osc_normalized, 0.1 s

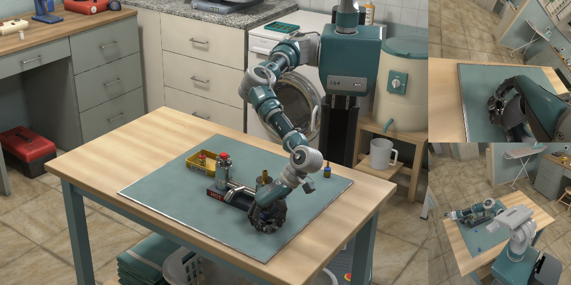R 684 -147 28, -1 1 -100, 37 -93 -1, 45, tips 15 17 124, 23 77 125, 6 77 125, -10 40 65, -21 39 59. Base. Camera 2014 59 1001, -85 -23 -47, -26 97 -1

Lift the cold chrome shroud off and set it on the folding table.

[0.003, 0.000, 0.020, 0.000, 0.000, 0.000, 0.05, 0.000, 0.000, 0.000, 0.000, 0.000, 0.000, 0.000, 0.000, 0.000, 0.000, 0.000, 0.000, 0.000, 0.000, 0.000, 0.000, 0.000, 0.000]
